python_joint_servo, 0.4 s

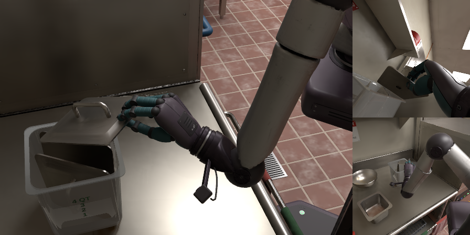R joints -77 58 -4 100 65 -99 -20, 404 457 238, 95 10 -28, 28 3 96, 1, tips 16 40 123, 23 56 125, 7 55 125, -10 40 62, -21 40 56. Torso joints 810. Camera 36 931 784, 36 -65 -68, -87 -48 0
arm.servo_j([-1.347, 1.010, -0.063, 1.740, 1.127, -1.727, -0.352])
arm.gripper.move(0.001)
arm.move_thumb(0.016, 0.040, 0.123)
arm.move_index(0.023, 0.056, 0.125)
arm.move_middle(0.007, 0.055, 0.125)
arm.move_ring(-0.010, 0.040, 0.062)
arm.move_little(-0.021, 0.040, 0.056)
torso.move(0.810)

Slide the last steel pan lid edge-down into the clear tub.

arm.servo_j([-1.265, 0.688, -0.066, 1.864, 0.997, -1.411, -0.476])
arm.gripper.move(0.000)
arm.move_thumb(0.017, 0.055, 0.118)
arm.move_index(0.022, 0.047, 0.122)
arm.move_middle(0.006, 0.047, 0.121)
arm.move_ring(-0.010, 0.041, 0.057)
arm.move_little(-0.021, 0.041, 0.052)
